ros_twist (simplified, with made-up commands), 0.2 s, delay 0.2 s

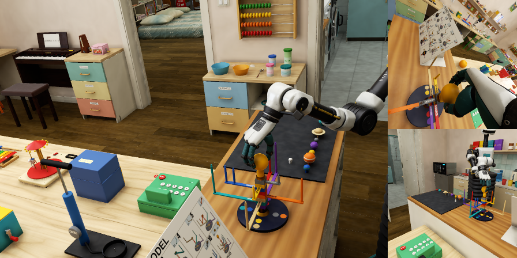R 645 -202 231, 0 1 -100, 100 4 0, 47, tips 14 16 124, 24 78 125, 7 78 125, -10 40 60, -21 40 54. Base. Camera 1170 646 894, -31 -83 -46, -90 41 -13

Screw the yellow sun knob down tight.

twist: {linear: {x: -0.001, y: 0.002, z: 0.004}, angular: {x: -0.02, y: 0.04, z: -1.93}}
gripper: {position: 0.033}
thumb: {thumb_x: 0.001, thumb_y: -0.005, thumb_z: 0.000}
index: {index_x: 0.000, index_y: 0.000, index_z: 0.000}
middle: {middle_x: -0.004, middle_y: -0.002, middle_z: 0.000}
ring: {ring_x: 0.000, ring_y: 0.000, ring_z: 0.000}
little: {little_x: 0.000, little_y: 0.000, little_z: 0.000}
cmd_vel: {linear: {x: 0.000, y: 0.000}, angular: {z: 0.00}}
